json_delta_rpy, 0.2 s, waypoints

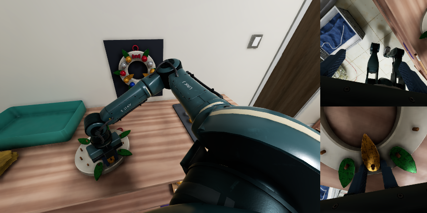R 419 -143 37, 0 -1 -100, -13 -99 0, 29. L 362 206 346, 0 0 -100, 0 -100 0, 110. Base. Head -50 35. Camera 86 -67 507, 53 -63 -57, -77 -64 0

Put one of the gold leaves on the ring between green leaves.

{"right": {"position": {"x": -0.1, "y": -0.1, "z": -0.3}, "grip": 0.40}, "left": {"position": {"x": 0.1, "y": -0.1, "z": 0.0}}, "base": {"forward": -0.1, "left": 0.0, "turn_left": 0.0}}
